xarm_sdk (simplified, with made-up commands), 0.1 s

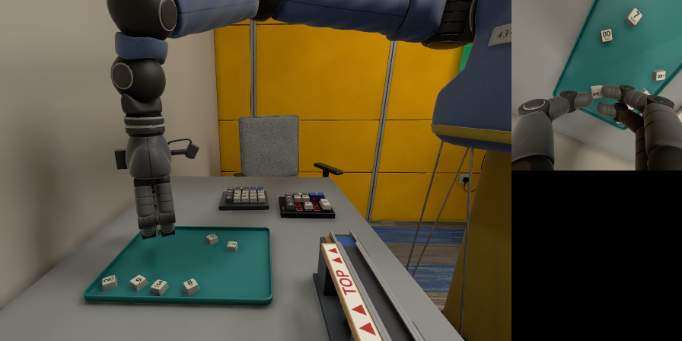R 921 -118 53, 1 0 -100, -9 100 0, 8, tips 0 -17 158, 15 16 161, -15 12 158. Base. Camera 881 321 286, -32 -90 -29, -94 34 -1
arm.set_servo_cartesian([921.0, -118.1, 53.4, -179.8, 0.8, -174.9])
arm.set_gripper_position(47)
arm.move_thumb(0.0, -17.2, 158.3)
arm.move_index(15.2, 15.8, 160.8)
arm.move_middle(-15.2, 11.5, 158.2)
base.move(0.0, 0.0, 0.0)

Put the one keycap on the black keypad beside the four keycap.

arm.set_servo_cartesian([858.3, -121.6, 61.8, -180.1, 0.3, -165.2])
arm.set_gripper_position(0)
arm.move_thumb(0.0, -13.3, 156.2)
arm.move_index(15.2, 10.0, 158.0)
arm.move_middle(-15.2, 11.9, 158.0)
